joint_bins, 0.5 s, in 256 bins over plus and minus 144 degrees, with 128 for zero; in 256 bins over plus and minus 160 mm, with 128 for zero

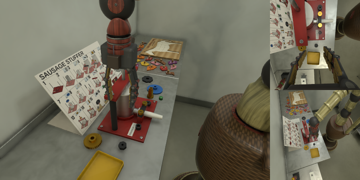R joints -35 1 29 96 0 53 -71, 451 297 235, 0 0 -100, -96 -28 0, 68. Torso joints 261. Camera 185 618 560, 45 -68 -58, -83 -56 2

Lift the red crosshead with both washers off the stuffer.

138 129 127 126 128 130 118 131 128
